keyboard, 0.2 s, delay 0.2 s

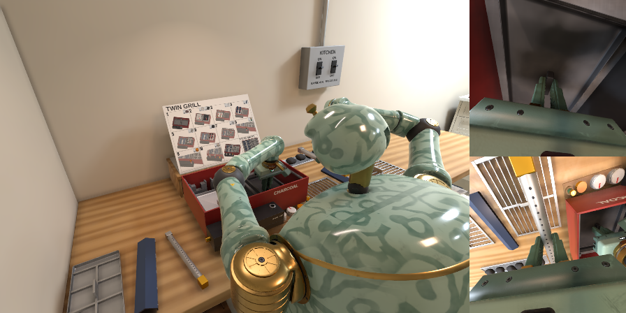R 323 424 845, -9 98 19, -90 0 -45, 19. L 112 562 868, -7 98 17, -89 1 -45, 11. Base. Camera 606, -2 43 90, 100 4 0

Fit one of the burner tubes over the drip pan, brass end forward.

R> x19 L> f1 z17
